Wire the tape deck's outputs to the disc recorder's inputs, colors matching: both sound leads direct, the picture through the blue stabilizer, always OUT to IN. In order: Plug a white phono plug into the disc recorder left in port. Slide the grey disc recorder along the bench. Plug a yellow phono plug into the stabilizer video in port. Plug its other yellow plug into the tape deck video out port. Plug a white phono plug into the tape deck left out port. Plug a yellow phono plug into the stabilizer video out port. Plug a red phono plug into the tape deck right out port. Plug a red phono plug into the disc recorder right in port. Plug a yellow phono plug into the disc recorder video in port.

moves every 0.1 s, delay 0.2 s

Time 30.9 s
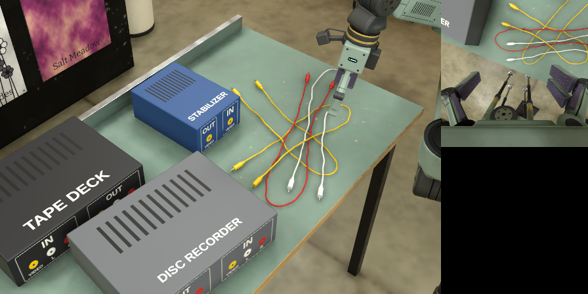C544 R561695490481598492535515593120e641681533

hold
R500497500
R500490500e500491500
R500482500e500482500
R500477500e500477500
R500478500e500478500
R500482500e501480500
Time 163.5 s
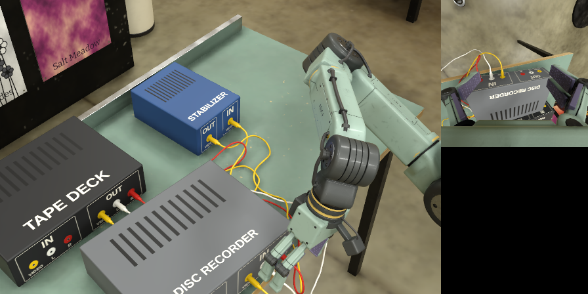C544 R528709394471595487431471434120e555670489

hold
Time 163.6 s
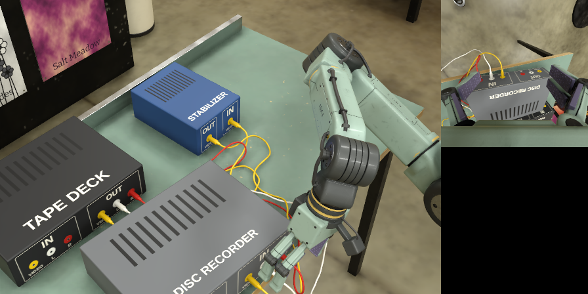C544 R528709394471595487431471434120e555670489

done
